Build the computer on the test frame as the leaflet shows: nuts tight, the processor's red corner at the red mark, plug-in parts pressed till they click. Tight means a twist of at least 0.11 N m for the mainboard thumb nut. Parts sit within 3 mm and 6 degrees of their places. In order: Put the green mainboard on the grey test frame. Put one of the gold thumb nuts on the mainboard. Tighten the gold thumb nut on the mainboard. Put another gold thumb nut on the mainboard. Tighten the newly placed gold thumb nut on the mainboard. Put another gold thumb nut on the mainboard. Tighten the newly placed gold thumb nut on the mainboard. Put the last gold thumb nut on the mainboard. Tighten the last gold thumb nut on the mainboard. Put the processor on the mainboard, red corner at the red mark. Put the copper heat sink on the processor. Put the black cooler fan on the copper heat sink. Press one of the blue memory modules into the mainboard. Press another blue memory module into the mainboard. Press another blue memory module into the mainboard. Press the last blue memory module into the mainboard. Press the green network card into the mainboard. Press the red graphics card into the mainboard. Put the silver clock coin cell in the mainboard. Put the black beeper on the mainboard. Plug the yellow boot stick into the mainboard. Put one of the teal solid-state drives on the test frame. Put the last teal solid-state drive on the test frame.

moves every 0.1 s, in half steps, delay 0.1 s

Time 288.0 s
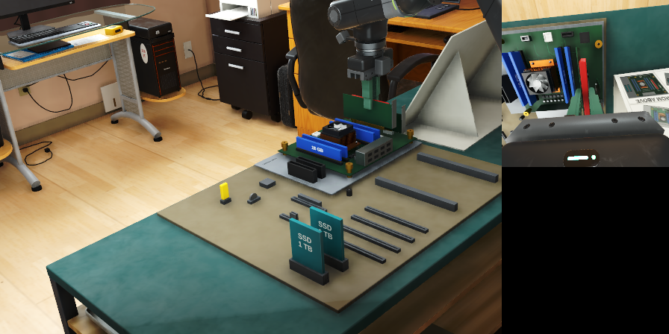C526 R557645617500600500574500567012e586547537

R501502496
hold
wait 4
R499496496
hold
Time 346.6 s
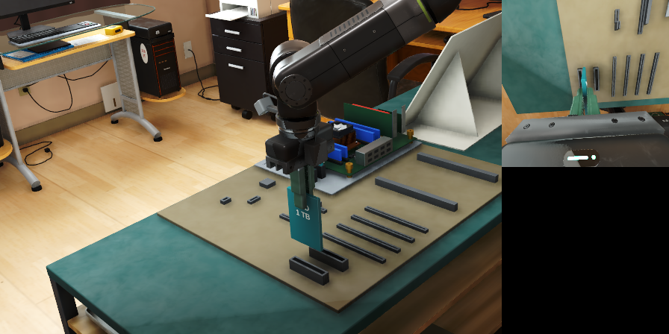C526 R508635493500600500574501567006e580522472

R508490609
R510490607
R508492607
R508492609
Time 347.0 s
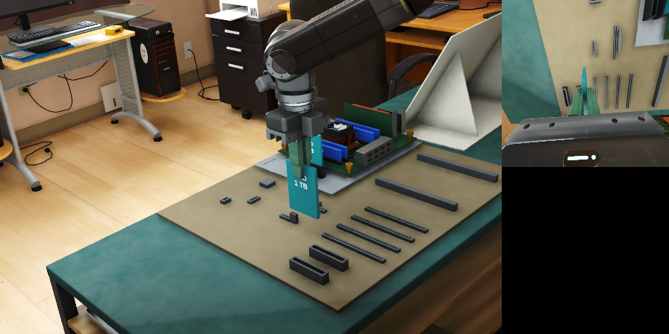C526 R509633516500600499574501567006e579524482

R508492609
R508490607
R508490607
R508490607
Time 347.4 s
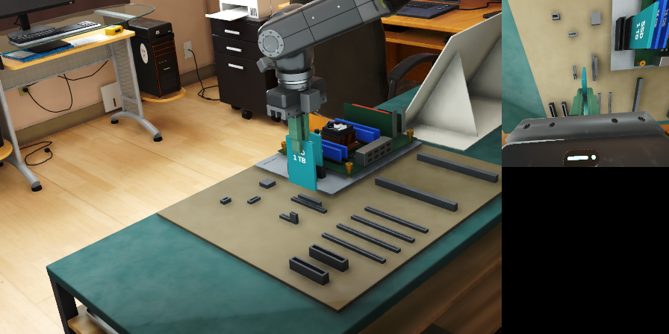C526 R510631541500600499574501567006e575528493

R508492607
R507494603
R505506586
R505518566
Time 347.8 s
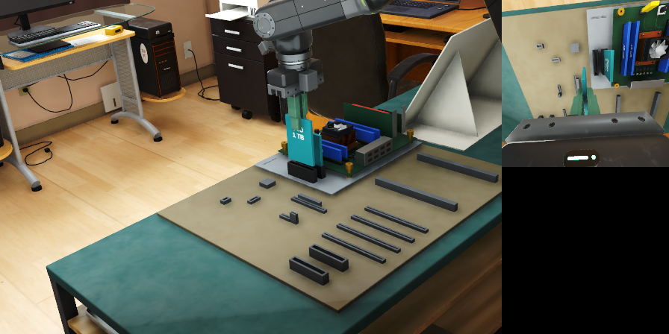C526 R511630564500600499574501567006e572534505

R504526537
R504526515
R502516500
hold
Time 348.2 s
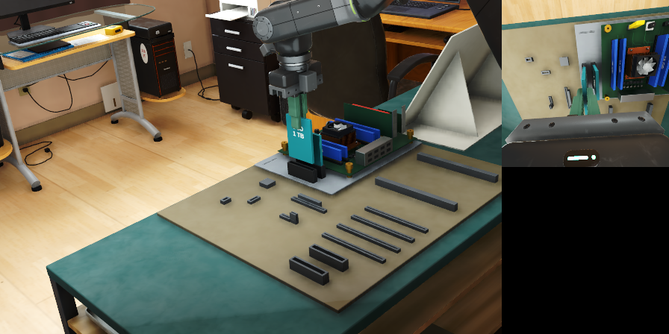C526 R512635574500600500574500567006e569539511

hold
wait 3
R500498498
hold
hold
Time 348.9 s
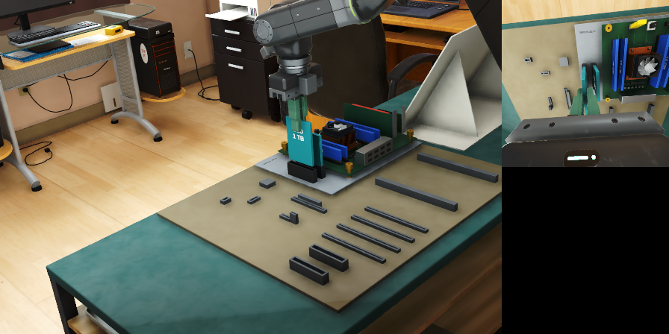C526 R511636574500600500574500567006e569539512

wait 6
R502506498
R502512498
R502514500
R502512500
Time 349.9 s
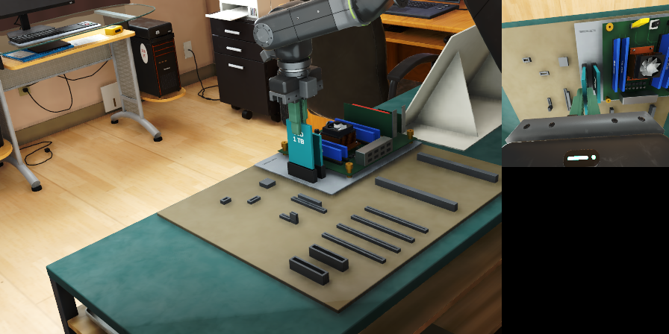C526 R511638574500600500574500567006e568539512

R502508498
R502502498
hold
hold
R502508498
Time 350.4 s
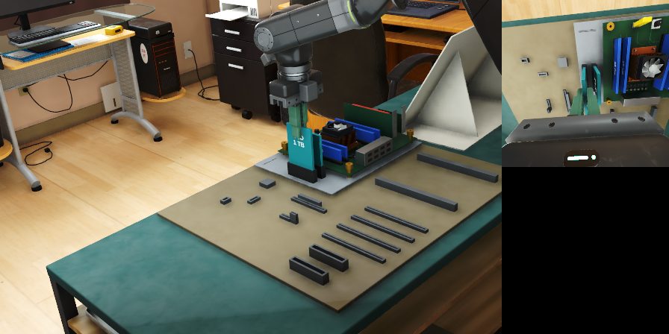C526 R511639574500600500574500567006e568540512

R502518498
R502526500
R502530500
R502526498
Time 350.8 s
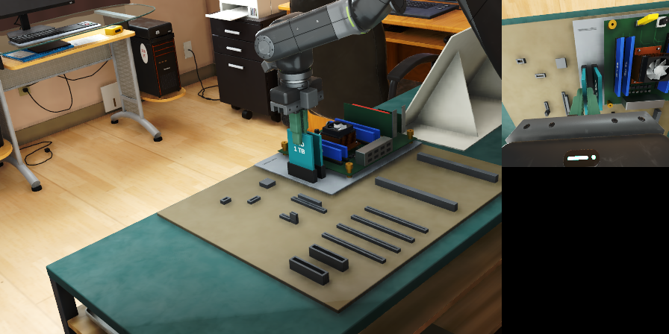C526 R512644574500600500574500567006e567541513

R502520498
R502520498
hold
R502514498
R502506498
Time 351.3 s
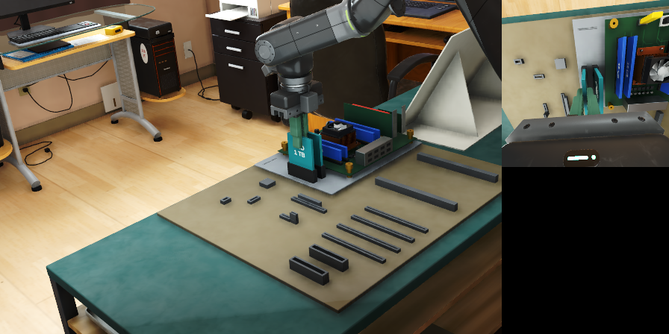C526 R511645574500600500574500567006e566542514

R502500498
R502494498
R502492498
hold
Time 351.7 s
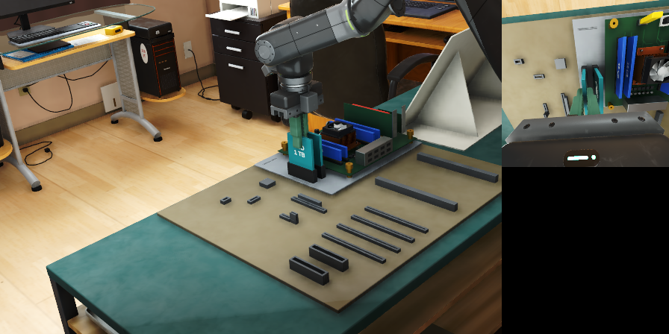C526 R511645574500600500574500567006e566542513

hold
R502492498500500500511
hold
hold
